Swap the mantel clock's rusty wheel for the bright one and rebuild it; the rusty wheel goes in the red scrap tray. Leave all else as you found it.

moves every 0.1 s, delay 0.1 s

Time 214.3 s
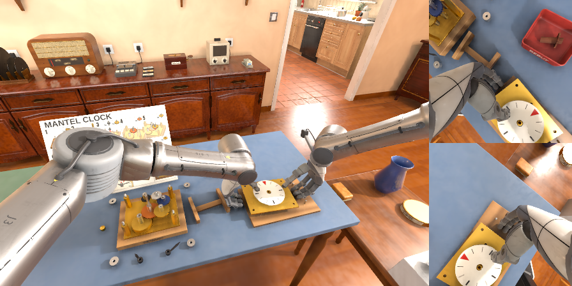C538 R571650371431571487569570519059t512513634i525589636m506588635r489590632e622536314 L530650365569572509572430503060t512488634i525411636m506411636r489411631e447565312

hold
R493501498m500507501 L505499499
R486501497 L510499499
R482501496 L513499500
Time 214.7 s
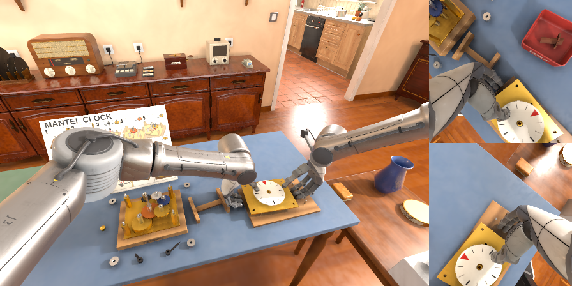C538 R570650371431572488569570519060t512513634i525589636m506589635r489590632e622536314 L531650365569572509572430503060t512488634i525411636m506411636r489411631e447565312

R482502496500499501500 L512499501
R485502497m500504501 L511500501500500499500
R488502497499499502500m500503501 L508499501499500499500m500499500
R492500499495500501500 L504497502496500499500
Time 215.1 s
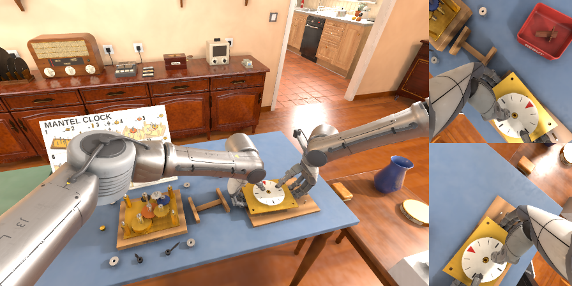C538 R564650371432573487570569519061t512513634i525589636m506591635r489590632e620536317 L536650366569572509572430503060t512488634i524411636m506412635r489411631e452566311

R495498500493500501500 L502496502493500498500
R496495500494499501500i499498500m500503501e491500508 L501494501i501502500
R496492498i499497500m500502500e495495503 L501490499498500499500i501503500
R497485497m500501500 L499484498e502491501
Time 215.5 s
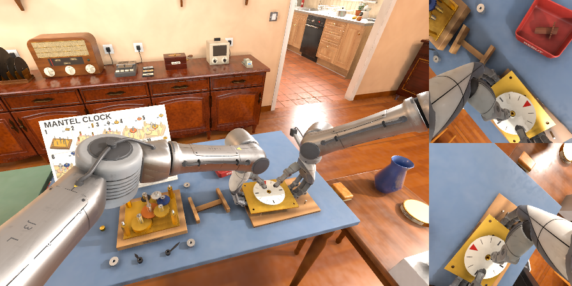C538 R563649370432571482570570514062t512513634i525591635m506592636r488592632e617536318 L537649366570571504570430509062t512488634i525408635m506411635r489408631e455567310

R497480498i500495500m500497499r500496499 L499481497i500505500r500504500e501489501
R498484498i500494500m500496499 L500485497i500505500e503491500
Rr500495499 Li500506500r500505500e504499499
Ri500494500 Li499506500
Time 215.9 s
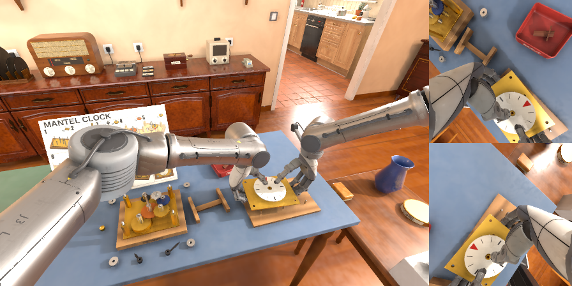C538 R563644370432571481570570514062t512513634i525591635m506591635r488592631e618533317 L537644366571571504570429509062t512488634i525408635m506411635r489408631e454563311

Ri500494500r501495500 Li499506500r500505500
Li499506500
Ri500494500 L500496498
R497494498 L500494498i500506500
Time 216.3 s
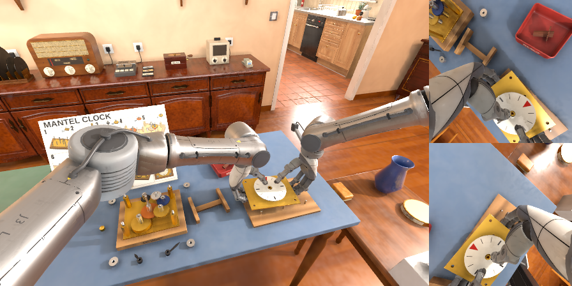C538 R563644370432571481569571514060t512513634i525590635m506589635r489590631e618533316 L537644366570571504570430509061t512488634i525410635m506411635r489410631e454563311

R497486499 L500486498r500504500
R497474499r500495500 L500475498i500506500
R497459499501499500500 L500460498501499500500r500505499
R496449499i499494500 L499449497e497470502
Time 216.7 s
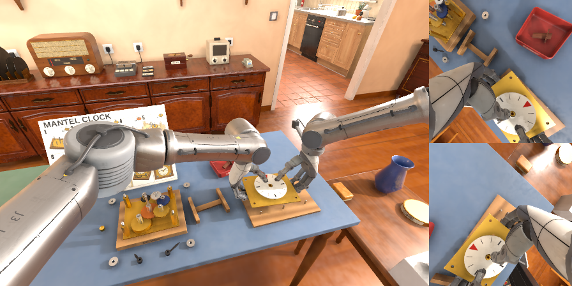C538 R563640370432571481569571514060t512513634i525589635m506589635r489590631e619531315 L537639366570571504570429509061t512488634i525411635m506411635r489410632e453561311

R487446497500498500500r499496500e503490493 L491446496500499500500e489467501
R476452495500497500500e495483498 L479452493r500503500
R460467493 L463468491500499499500
R448482491500498500500 L451484489500499499500
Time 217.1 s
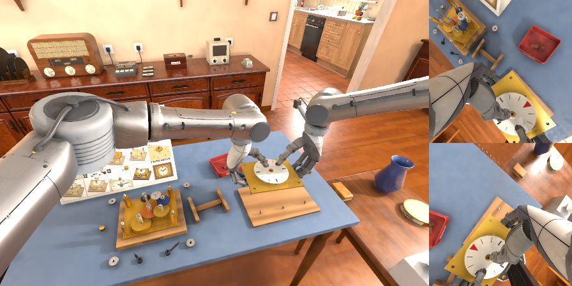C538 R559621370432571481569571515060t512513634i525589635m506589635r488589631e621524310 L533620365570571506571430510060t512488634i525412635m506411635r489412631e445548312

R442493489500497500500i500495500 L445494488499499500500r500502500
R442496489e468495526 L445497488499499500500e452493492
R444497489500498500500i500496500 L447498487500499500500i500504500r500502500
R444496488500498500500r501498500 L447497486500499500500
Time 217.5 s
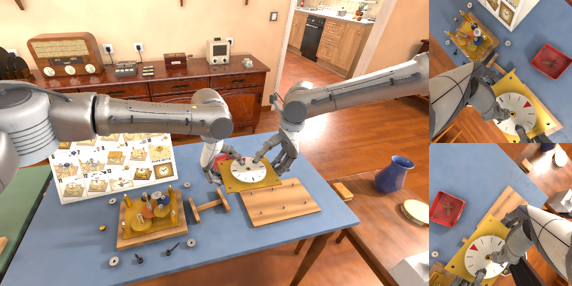C538 R538617366433571479569570517060t512513634i525588635m506589635r488589631e613521317 L512617361570571507570429512060t512488634i525412635m506411635r489411631e424543310

R443496488 L446497486i500504500r500502500
R443497488501498500500e459497523 L445497487499499500500
R443497489e456497522 L446498488i499504500
R443497489500498500500e454499521 L446498487500499500500
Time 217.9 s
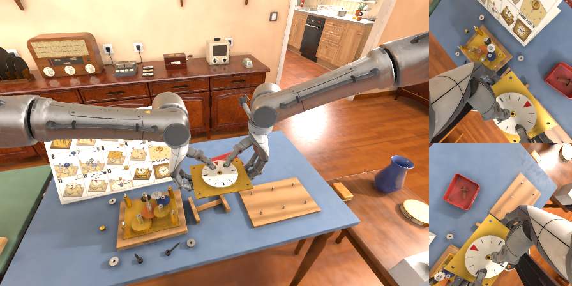C538 R516617362433571478569570518060t512513634i525589635m506589635r489589632e598519327 L490617356570571509569429513060t512488634i525412635m506411635r489411631e404541303

R444496489500498500500e454501519 L446497487500499500500
R444496489e453502517 L446497487500499500500i500504500
R443497489501498501500e451502514 L446498487500499501500
R443497489 L446498486500499501500
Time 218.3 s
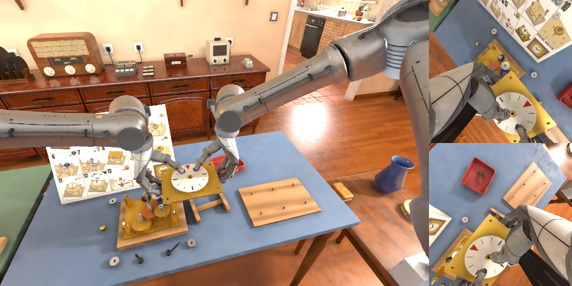C538 R493617359434571476569570519060t512513634i525589635m506589635r489589632e580519335 L468617352570570510569429514060t512488634i524411635m506411635r489411631e386540293

R445497489501498500500r500498499 L447498487499499500500
R447497489 L449499488499498500500e473497472
R455503490r499498499 L457503489e479499477
R466508493500499501500 L468508491e485503483
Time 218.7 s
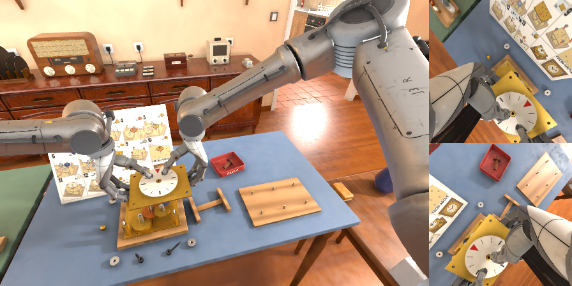C538 R471617355435571475568570521060t512513634i525589635m506589635r489590631e561520339 L446617348570570512569429516061t512488634i525411635m506411635r489410631e373539280

R482512496 L483513495
R495513499r500497500 L496513499
R501508499 L502507500i500505500
R502501499 L503501499
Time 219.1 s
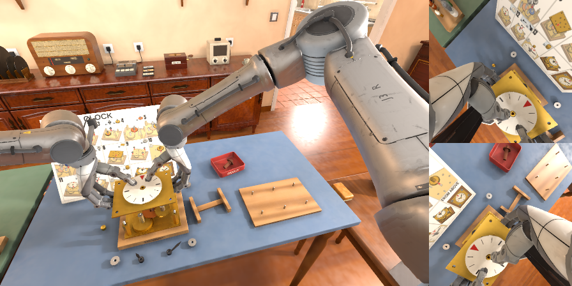C538 R462622353435571474568570521060t512513634i525589635m506589635r488590631e553524340 L437623346570570512568429517061t512488634i525411635m506411635r489410631e369541276

Ri500496499 L502497498
Rr500498501
Li500505500
Ri500497500r501497500
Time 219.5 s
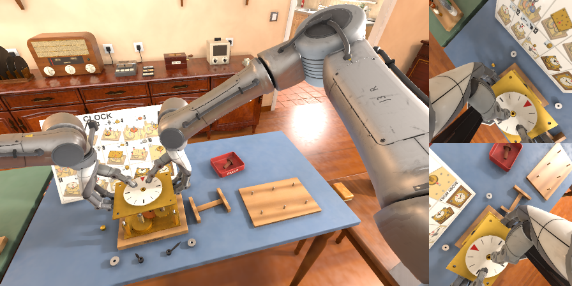C538 R462623353434571474567571521060t512513634i525588635m506589635r488590631e552525341 L437624345570571512569429517061t512488634i525411635m506411635r489410631e368542276

Ri500497501 Lr500503499
hold
hold
Rr500497500 L502497499501500500500
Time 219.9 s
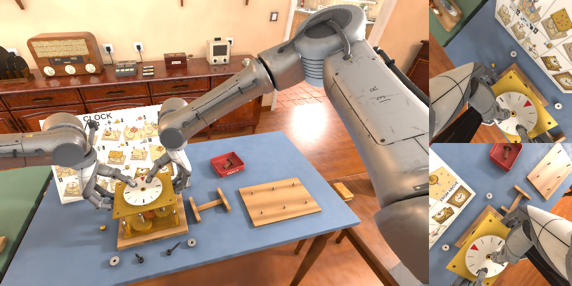C538 R462623353434571474567571521060t512513634i525590635m506589635r489590631e552525340 L437624345570571512569429517060t512488634i525411635m506411635r489411631e368542276

Lr500502500
R503499499500501500500 L504498501499501501500
R505501499499502500500 L506499502498502501500
R506503499i500495500 L506501502r500502500
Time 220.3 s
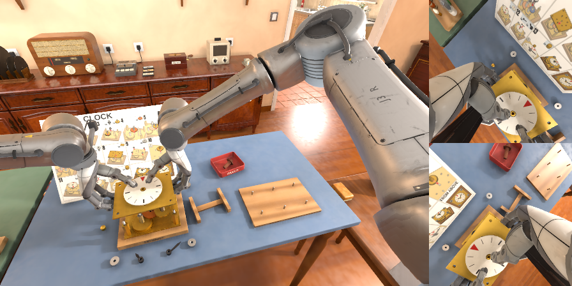C538 R462623353434571474568571521060t512513634i525590635m506589635r489590632e553525341 L437624346570571512569429517060t512488634i525411635m506411635r489411631e369542276

R503503499 L504503500500501500500
R501504498i499495500 L502504499
R500505498 L501504498
R501507499 L502506499
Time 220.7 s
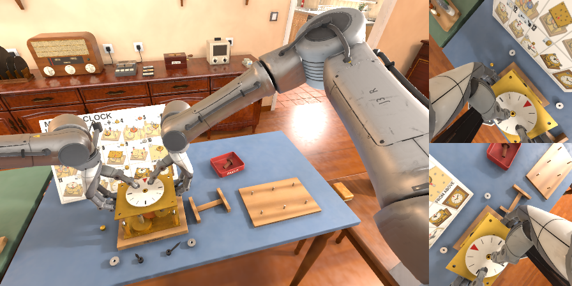C538 R463625353434570474568571519060t512513634i525590635m506589635r489590632e553526341 L438626346570571510569430516060t512488634i525411635m506411635r489410631e370543277

R501509499i500495500r499497499 L502509499
R501510499 L502510499
R500509499i500494500 L502509499
R501507499r500497500 L502506499
